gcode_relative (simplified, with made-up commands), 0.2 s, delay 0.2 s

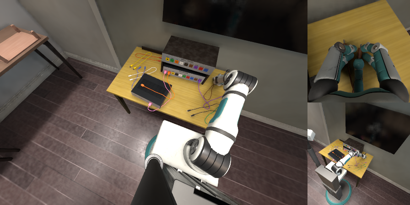R 856 -173 773, 66 -28 -70, -75 -33 -58, 24, tips 0 -22 146, 21 -7 147, 13 12 143, 12 -17 93, -16 -13 143. Base. Camera 0 209 1637, 39 16 -91, 37 -93 0

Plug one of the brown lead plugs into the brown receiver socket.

G91 G1 X0.0 Y0.0 Z0.0 A0.0 B0.0 C0.0 S19.0
M100 (middle) -5.1 -5.0 -1.8
M100 (little) 7.0 3.6 -3.6
